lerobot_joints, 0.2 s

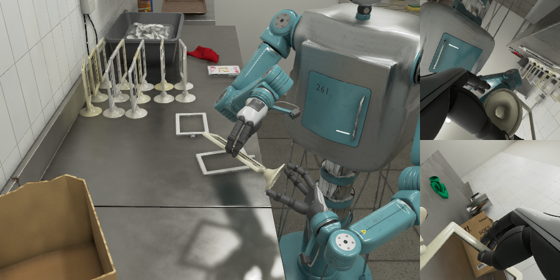R joints 47 12 -49 121 -9 -90 31, 528 -41 225, 54 -9 -84, 81 30 50, 9, tips 15 34 124, 24 58 125, 7 58 124. L joints 45 20 -38 55 -42 101 -17, 465 61 152, 21 -94 28, 97 22 3, 96, tips 15 12 123, 21 -104 125, 4 -106 125. Torso joints 337. Camera 1168 500 767, -61 -60 -52, -70 71 1
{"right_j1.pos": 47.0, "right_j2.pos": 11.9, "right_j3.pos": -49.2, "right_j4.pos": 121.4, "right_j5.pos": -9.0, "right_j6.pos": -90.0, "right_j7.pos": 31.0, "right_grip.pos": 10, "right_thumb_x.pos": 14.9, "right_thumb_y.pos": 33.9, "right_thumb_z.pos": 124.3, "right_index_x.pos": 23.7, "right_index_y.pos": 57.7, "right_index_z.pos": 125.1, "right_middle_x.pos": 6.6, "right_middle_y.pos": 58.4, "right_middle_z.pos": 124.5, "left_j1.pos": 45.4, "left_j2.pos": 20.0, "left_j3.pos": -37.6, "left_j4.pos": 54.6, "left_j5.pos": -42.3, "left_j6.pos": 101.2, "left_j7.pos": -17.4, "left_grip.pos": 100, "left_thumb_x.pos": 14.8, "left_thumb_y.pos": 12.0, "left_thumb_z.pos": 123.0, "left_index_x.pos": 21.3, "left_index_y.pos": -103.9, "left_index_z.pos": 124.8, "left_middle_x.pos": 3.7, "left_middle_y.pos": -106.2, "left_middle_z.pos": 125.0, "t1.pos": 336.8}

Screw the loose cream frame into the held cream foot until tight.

{"right_j1.pos": 47.0, "right_j2.pos": 11.9, "right_j3.pos": -49.2, "right_j4.pos": 121.5, "right_j5.pos": -8.9, "right_j6.pos": -90.0, "right_j7.pos": 31.0, "right_grip.pos": 0, "right_thumb_x.pos": 17.2, "right_thumb_y.pos": 50.9, "right_thumb_z.pos": 118.3, "right_index_x.pos": 22.6, "right_index_y.pos": 50.0, "right_index_z.pos": 122.4, "right_middle_x.pos": 6.1, "right_middle_y.pos": 52.1, "right_middle_z.pos": 122.0, "left_j1.pos": 47.0, "left_j2.pos": 13.8, "left_j3.pos": -38.6, "left_j4.pos": 39.5, "left_j5.pos": -31.2, "left_j6.pos": 110.1, "left_j7.pos": -0.7, "left_grip.pos": 100, "left_thumb_x.pos": 14.9, "left_thumb_y.pos": 11.6, "left_thumb_z.pos": 123.1, "left_index_x.pos": 21.5, "left_index_y.pos": -105.1, "left_index_z.pos": 123.8, "left_middle_x.pos": 3.8, "left_middle_y.pos": -106.3, "left_middle_z.pos": 125.4, "t1.pos": 336.9}
